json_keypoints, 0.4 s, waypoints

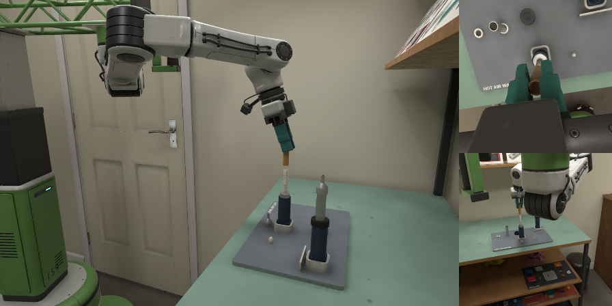R 835 -177 254, 31 -11 -94, -33 -94 0, 15. Base. Camera 733 -966 415, -7 97 -22, 100 7 -1
{"arm": {"points": [797.2, -164.3, 366.7, 840.8, -161.1, 253.6, 829.2, -193.8, 253.5]}, "base": [0.0, 0.0, 0.000]}

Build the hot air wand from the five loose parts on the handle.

{"arm": {"points": [796.7, -165.2, 340.2, 839.4, -164.0, 227.1, 829.4, -192.3, 227.0]}, "base": [0.1, 0.0, 0.000]}
